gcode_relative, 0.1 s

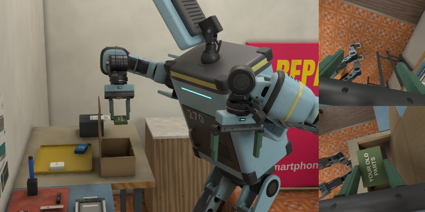R 368 -184 203, 18 41 -89, 91 -42 -1, 48. L 334 400 252, -1 0 -100, 94 -35 -1, 110. Base. Camera 1110 1173 693, -54 -80 -28, -83 56 2

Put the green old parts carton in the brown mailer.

T1 G91 G1 X5.2 Y3.4 Z-21.5 A0.0 B0.0 C0.0 S37.6
